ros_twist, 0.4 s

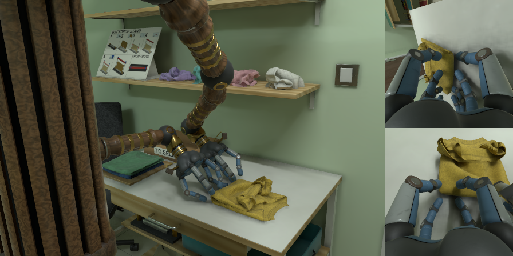R 628 -84 40, 0 -74 -67, -71 47 -52, 55, tips 0 -37 179, 37 0 179, 0 38 179, -37 0 178. L 487 -75 39, 0 -75 -67, -71 47 -53, 54, tips 0 37 179, 37 0 179, 0 -37 179, -37 0 179. Base. Camera -436 -726 617, 75 59 -28, 61 -79 -4

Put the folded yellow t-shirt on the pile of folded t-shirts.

right_twist: {linear: {x: 0.000, y: -0.044, z: -0.012}, angular: {x: 0.00, y: 0.00, z: 0.00}}
right_gripper: {position: 0.049}
right_thumb: {thumb_x: 0.000, thumb_y: 0.007, thumb_z: -0.002}
right_index: {index_x: -0.010, index_y: 0.000, index_z: -0.002}
right_middle: {middle_x: 0.000, middle_y: -0.010, middle_z: -0.002}
right_ring: {ring_x: 0.008, ring_y: 0.000, ring_z: -0.002}
left_twist: {linear: {x: 0.005, y: -0.042, z: -0.008}, angular: {x: 0.00, y: 0.00, z: 0.00}}
left_gripper: {position: 0.049}
left_thumb: {thumb_x: 0.000, thumb_y: -0.007, thumb_z: -0.002}
left_index: {index_x: -0.012, index_y: 0.000, index_z: -0.005}
left_middle: {middle_x: 0.000, middle_y: 0.013, middle_z: -0.005}
left_ring: {ring_x: 0.012, ring_y: 0.000, ring_z: -0.005}
cmd_vel: {linear: {x: 0.000, y: 0.000}, angular: {z: 0.000}}
